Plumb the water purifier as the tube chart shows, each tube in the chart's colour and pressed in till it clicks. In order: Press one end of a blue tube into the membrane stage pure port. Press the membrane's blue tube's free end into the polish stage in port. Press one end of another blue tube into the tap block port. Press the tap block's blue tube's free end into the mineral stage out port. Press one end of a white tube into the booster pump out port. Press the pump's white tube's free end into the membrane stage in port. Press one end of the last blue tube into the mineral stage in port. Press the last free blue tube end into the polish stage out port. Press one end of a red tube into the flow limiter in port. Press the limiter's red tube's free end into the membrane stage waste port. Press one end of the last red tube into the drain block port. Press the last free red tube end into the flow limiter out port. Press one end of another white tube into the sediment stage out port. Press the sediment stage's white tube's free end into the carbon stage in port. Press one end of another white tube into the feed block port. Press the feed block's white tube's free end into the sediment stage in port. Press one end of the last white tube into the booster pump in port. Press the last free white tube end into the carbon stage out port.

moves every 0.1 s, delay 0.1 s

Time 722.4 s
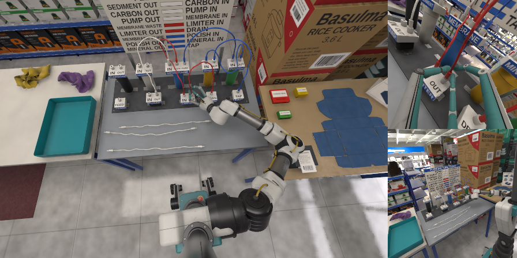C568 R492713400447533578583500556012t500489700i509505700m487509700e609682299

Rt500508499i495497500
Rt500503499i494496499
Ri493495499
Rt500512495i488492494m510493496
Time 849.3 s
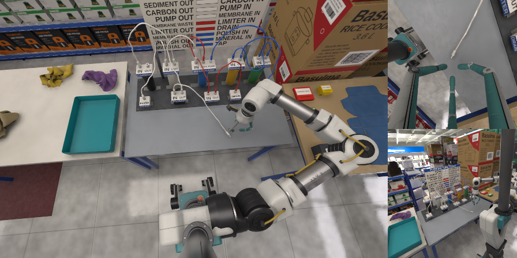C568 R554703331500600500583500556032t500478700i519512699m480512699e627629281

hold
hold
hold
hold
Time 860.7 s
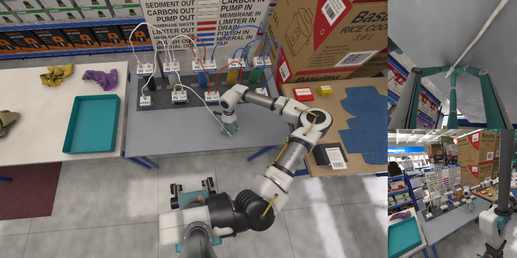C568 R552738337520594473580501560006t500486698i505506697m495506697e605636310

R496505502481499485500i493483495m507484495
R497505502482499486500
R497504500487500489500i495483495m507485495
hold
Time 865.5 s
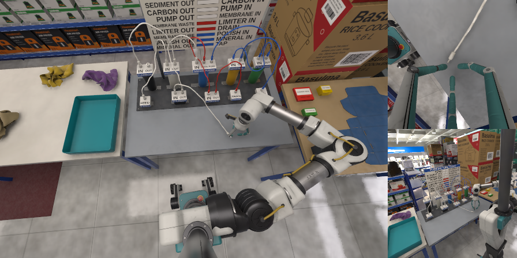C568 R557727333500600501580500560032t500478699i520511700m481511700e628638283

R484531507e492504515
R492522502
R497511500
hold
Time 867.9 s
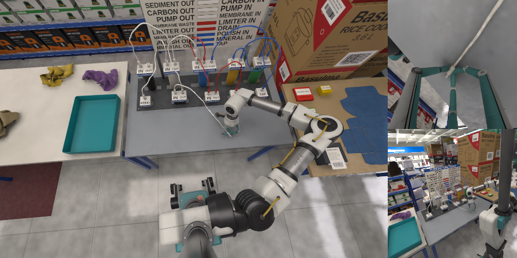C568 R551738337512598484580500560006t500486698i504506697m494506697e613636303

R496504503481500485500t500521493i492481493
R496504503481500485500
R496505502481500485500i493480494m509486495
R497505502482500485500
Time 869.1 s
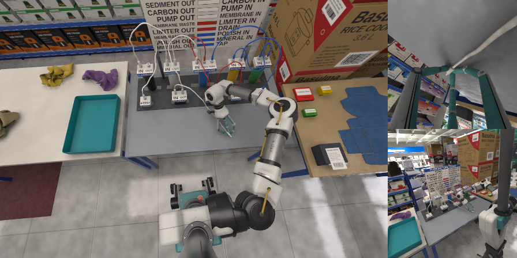C568 R552737336538577449580500560006t500485699i503505697m493504697e586640322

R486435499518502503500t500533486i484472487
R472436502520503504500i485472487m518479488
R461440505522503505500
R453445507522503505500t500533485i487472488m517479489
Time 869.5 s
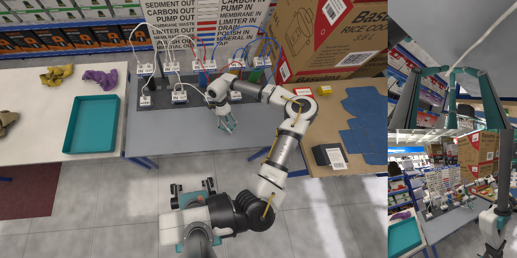C568 R547719337534587464582492557005t500485699i503504697m494504696e593626316

R450447508522503505500e490466494
R448448508522504506500e485466495
R448449508522504507500t500534485i487472488m515479489
R448449507522504507500
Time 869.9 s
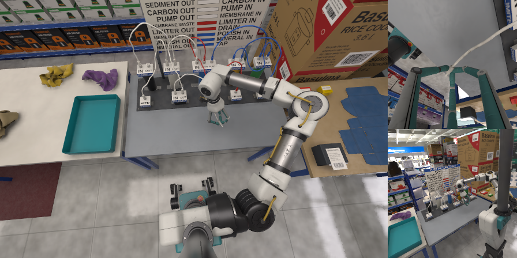C568 R532702342528595487584482551005t500485699i503504697m495503696e590615314

R448450508521503507500
R448451509522503507500
R447453510522503508500i488473489m514478490e476470494
R446457512522503509500e474471494
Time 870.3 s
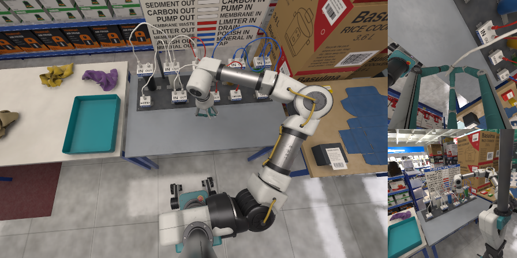C568 R514686347520597510588477542005t500485699i503504697m494503696e583604312

R444461515522504509500
R442467519522504509500
R440472523522503510500i489474489m513477489
R439476525522503510500
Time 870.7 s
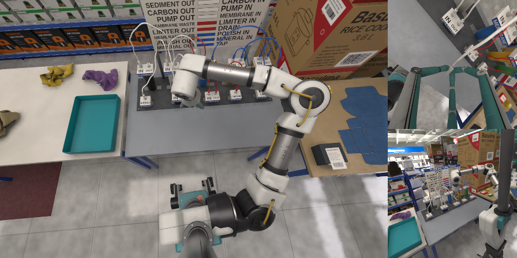C568 R496673354512593533592476532005t500484699i503503697m494503696e573595312

R439478526522502510500e460486499
R440479526522502510500
R440480527522502510500
R440481528523502511500
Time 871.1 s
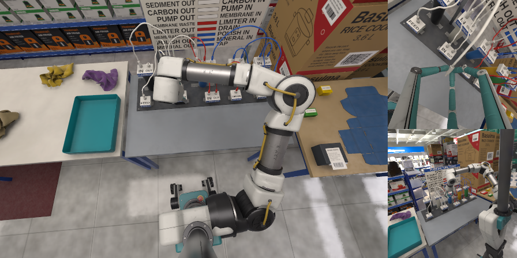C568 R476665364504583555595480524005t500484699i503503697m494503696e559590311

R440484531523502512500t500535484m513477490
R442490534523502512500
R445496538523501512500
R449502542523501512500e454512504
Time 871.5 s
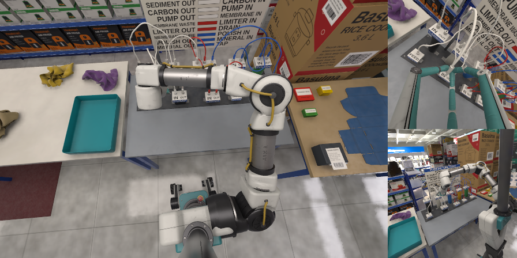C568 R456658377497567574598487516005t500484699i503503697m494503696e544588311

R453507544522500512500e455516505
R459509541520500512500t500536484e459521507
R466509535517500510500
R478506523512500507500
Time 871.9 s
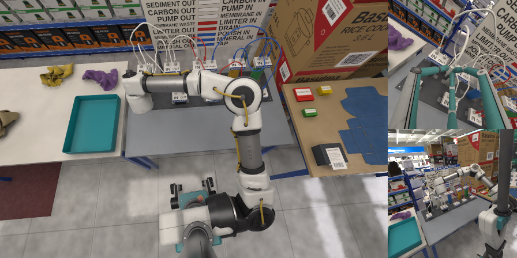C568 R440658392491546588599496513005t500484699i503503697m494503696e529592312

hold
hold
hold
hold
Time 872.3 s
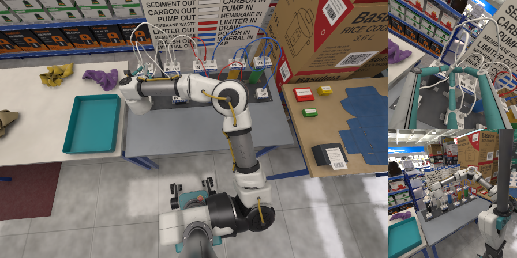C568 R435659398488536592599501512005t500484699i503503697m494503696e523596313

hold
hold
R498503512
R496508527
R493513545
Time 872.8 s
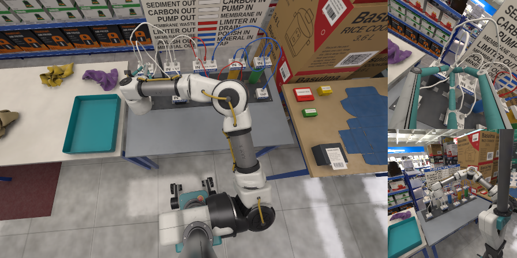C568 R434660399488536593599501513005t500484699i503503697m494503696e523597314

R492517555
R492517559
R492518555
R494519540
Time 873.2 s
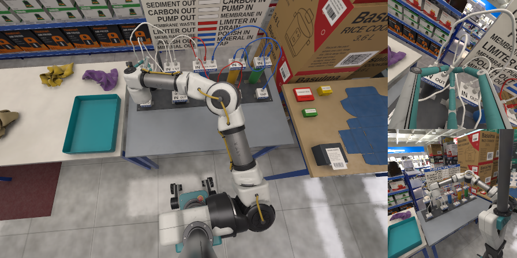C568 R432665416489536592599501512005t500484699i503503697m494503696e519607318

R497518522
R498513508
R499506501
hold
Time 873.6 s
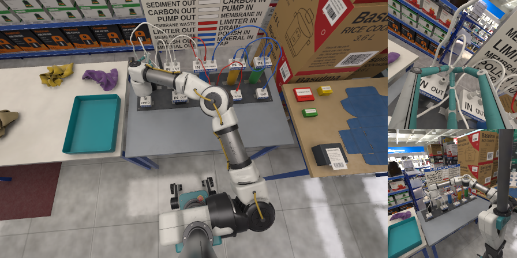C568 R431671426488536592599501512005t500484699i503503697m494503696e516615320

hold
Rt500537483i490474490m513478491
hold
R500502499504500499500
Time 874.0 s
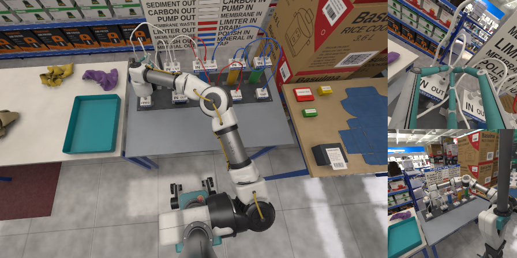C568 R431672427488536593599501513005t500484699i503503697m494503696e516616321

R501509498509499498500
R501514498511499498500e488507498
R500515497509499498500e489509499
R499511499e492507499
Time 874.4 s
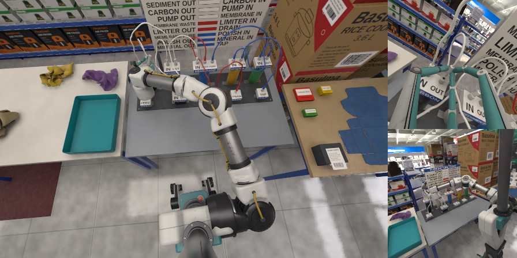C568 R432674427488530595599498513005t500485699i504504697m494503697e514616320

R499508501e496509501
R500506502
R500505500
R500505498
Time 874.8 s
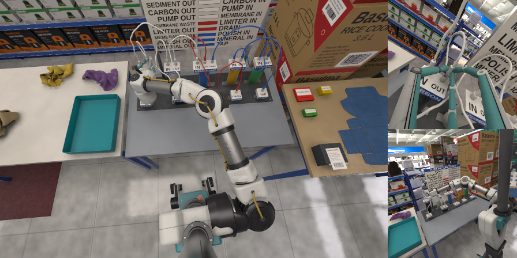C568 R432677428488526596599497514005t500484699i504503697m495503697e512618321

hold
hold
hold
Rt500543478i480470484m519474486
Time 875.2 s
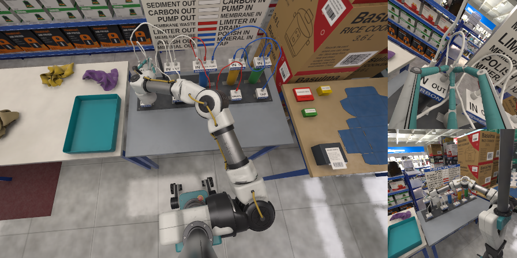C568 R432678428488525596599497514005t500484699i504503697m495503697e512619321

R500501499499500500500t500545476i479469482m521473484
R501504499496500499500i479468482
R502508499493500499500
R501511500492500499500m520472485
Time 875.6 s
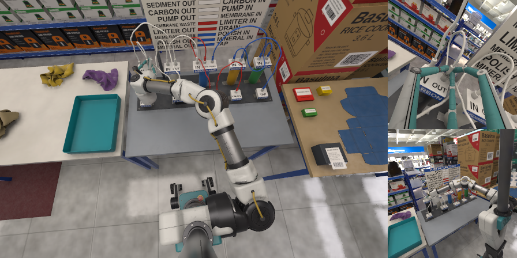C568 R432678428488526596599497514004t500485698i504503697m495503696e513619321

R501513500492500499500
R501515499
R501518499
R500518499497500499500
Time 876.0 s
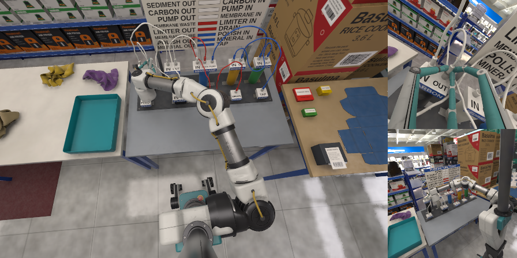C568 R432680429488533594599498514004t500484698i505502697m496502696e514620323

Rt500542482i460477473m535480476
hold
hold
hold
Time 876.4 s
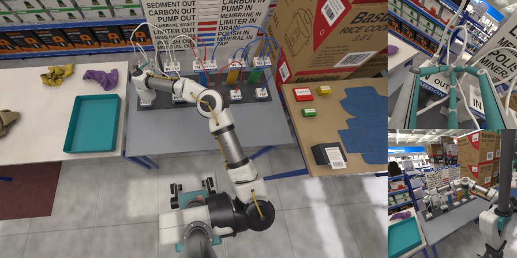C568 R431682429488534593599498514004t500485698i506503697m500503695e513621323

hold
R502505500
R501501500
R501497500
R501494499
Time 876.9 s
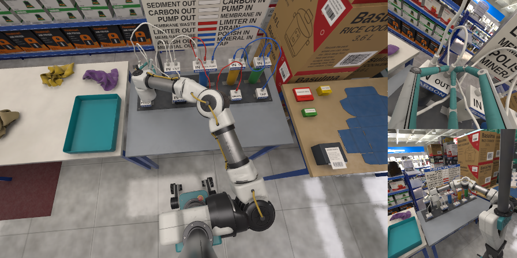C568 R431682428488535593599498514004t500485698i505504697m499504695e514621323

R501494499
hold
R502495499
hold
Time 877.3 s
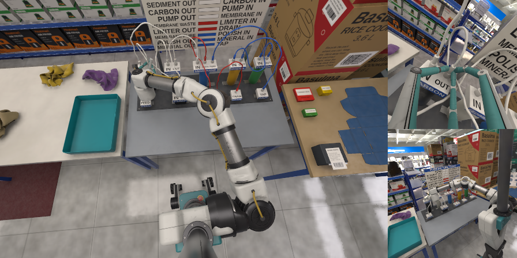C568 R432682427488536592599497514004t500486698i504505697m498504695e514620322

hold
R500498498
hold
hold
hold
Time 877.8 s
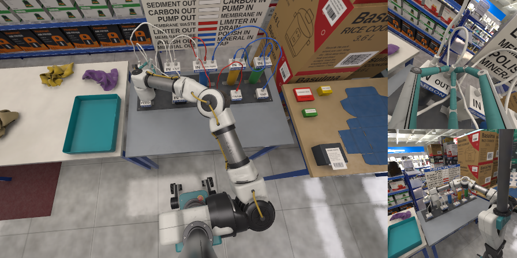C568 R432682427488536593599497514004t500486698i504505697m498505695e514620321

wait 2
Rm533477477
Ri462474473
Rt500528489i473481483m523483485
Rt500508497i494494496m505495496
Rt500499500i504500500m497500500
Rt500499500i505500500m496501500
Rt500499500i505501501m496501501
Rt500499499
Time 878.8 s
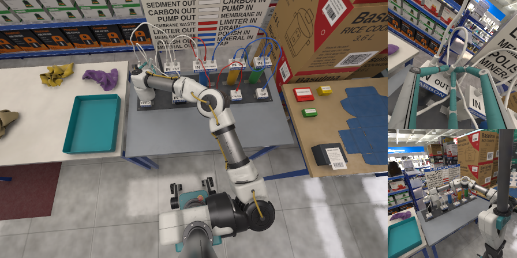C568 R431681427488536593599497514010t500483698i507507697m495506695e514620321

Rt500494500i508504501m492504501
Rt500485501i515507501m485507502
Ri514507501m484507503
Rt500494501m489505502
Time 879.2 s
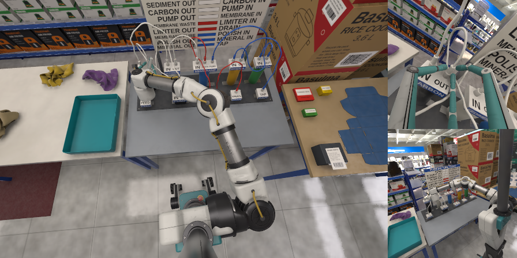C568 R431681427488536593599497514027t500476698i516511699m486510697e514620322

R500498496t500502500
R502493486t500503500i501500500m496501501
R505487473m496501501
R506481457497500499500
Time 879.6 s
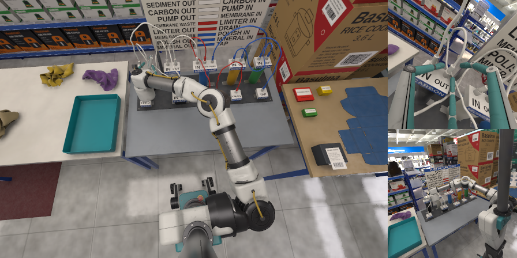C568 R432681426488536593599497514044t500471699i525515699m477514699e514619321

R507479447494500499500m500501500
R507480440489500498500m501500500
R507482438486500498500
R507482437483500497500e520473492
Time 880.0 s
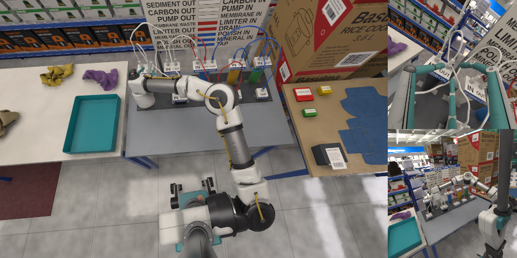C568 R434675411488541591599497514045t500471699i525514699m474515699e520608320

R507482437482500497500e520474491
R507483437482500497500
R507483437482500497500
R506484438482500497500
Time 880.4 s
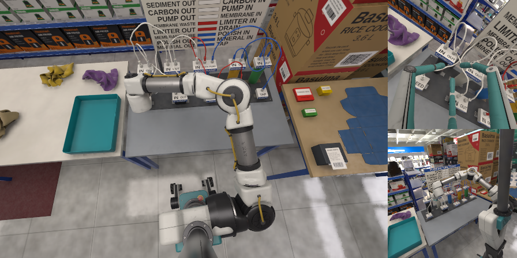C568 R436671390489557581599497515045t500471699i525514699m475515699e527599316

R505485443483500498500
R504488453486501498500
R503491466490501498500
R501495480
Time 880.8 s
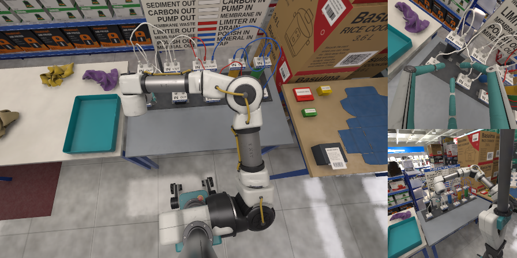C568 R438667370490571569599498516045t500471699i525514699m475515699e532594315

R500497490497500499500
hold
hold
hold
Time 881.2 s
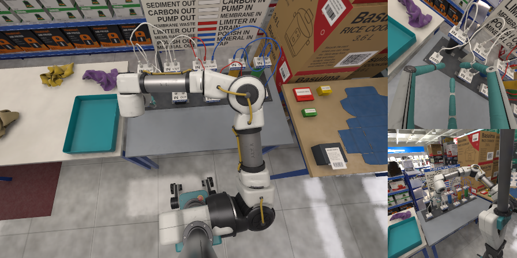C568 R439666365492575566599498515045t500471699i525514699m475515699e532593314

hold
hold
hold
hold
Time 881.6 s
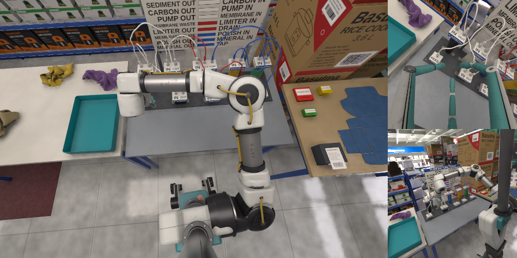C568 R439666365492575566599498515045t500471699i525514699m475515699e532593314

hold
hold
hold
hold
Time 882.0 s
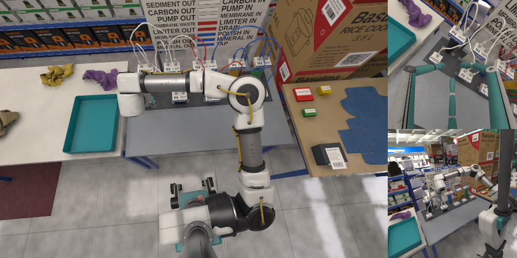C568 R439666365492575566599498515045t500471699i525514699m475515699e532593314

done
